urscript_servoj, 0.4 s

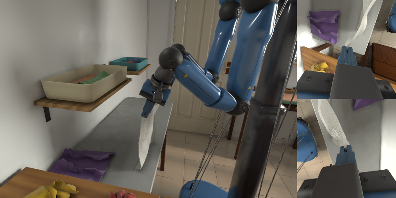R joints -49 10 115 -12 -105 -47, 412 103 302, 37 12 -92, 93 0 37, 4. L joints 27 -5 132 17 -110 -110, 414 316 301, 37 -11 -92, -93 0 -37, 2. Torso joints 842. Base. Camera 280 887 577, 20 -92 -35, -97 -22 2
servoj([-0.8617, 0.1819, 1.9997, -0.2069, -1.8278, -0.8235]) # right
rq_move(244) # right
servoj([0.4641, -0.0799, 2.3123, 0.2887, -1.9244, -1.9116]) # left
rq_move(249) # left
set_torso([0.842])
set_base([0.000, 0.000, 0.0000])

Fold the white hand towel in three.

servoj([-0.8055, 0.0622, 2.1529, -0.1861, -1.8596, -0.8671]) # right
rq_move(255) # right
servoj([0.3362, -0.1758, 2.4045, 0.2547, -1.9035, -1.8004]) # left
rq_move(255) # left
set_base([0.000, 0.000, 0.0001])
